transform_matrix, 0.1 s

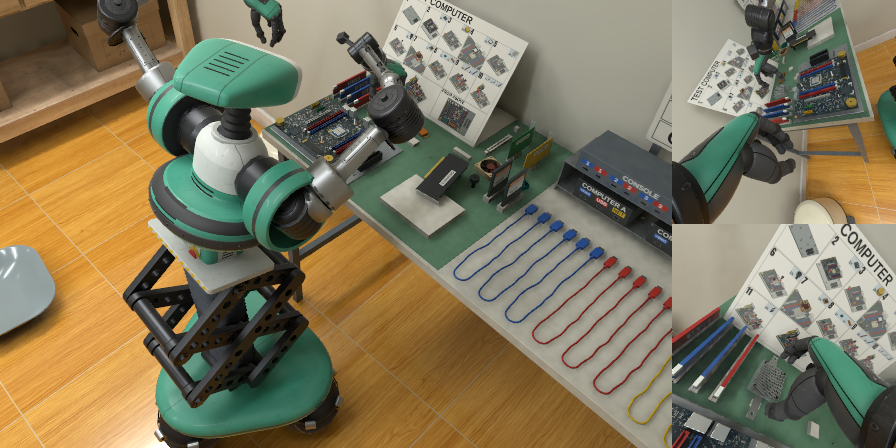R 622 53 932, 1 1 -100, 100 -1 1, 73, tips 15 3 124, 24 91 125, 6 91 125, -10 40 66, -21 39 59. L 455 365 1024, 1 0 -100, -49 87 0, 13, tips 15 -33 125, 24 -61 126, 7 -61 126, -10 -41 66, -21 -39 59. Base. Camera -416 -951 1964, 44 51 -74, 76 -65 -1
right matrix: 0.006 1.000 0.007 0.622 1.000 -0.006 0.014 0.053 0.014 0.007 -1.000 0.932; gripper: 0.073; thumb: 0.015 0.003 0.124; index: 0.024 0.091 0.125; middle: 0.006 0.091 0.125; ring: -0.010 0.040 0.066; little: -0.021 0.039 0.059
left matrix: -0.871 -0.490 0.010 0.455 -0.490 0.871 0.001 0.365 -0.009 -0.004 -1.000 1.024; gripper: 0.013; thumb: 0.015 -0.033 0.125; index: 0.024 -0.061 0.126; middle: 0.007 -0.061 0.126; ring: -0.010 -0.041 0.066; little: -0.021 -0.039 0.059
base: 0.000 0.000 0.000

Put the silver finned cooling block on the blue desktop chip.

right matrix: 0.004 1.000 0.008 0.631 1.000 -0.004 0.001 0.051 0.001 0.008 -1.000 0.910; thumb: 0.015 0.002 0.124; index: 0.024 0.090 0.126; middle: 0.006 0.090 0.125
left matrix: -0.871 -0.491 0.010 0.455 -0.491 0.871 0.000 0.364 -0.009 -0.005 -1.000 1.025; gripper: 0.014; thumb: 0.015 -0.032 0.125; middle: 0.007 -0.060 0.126; little: -0.021 -0.040 0.059
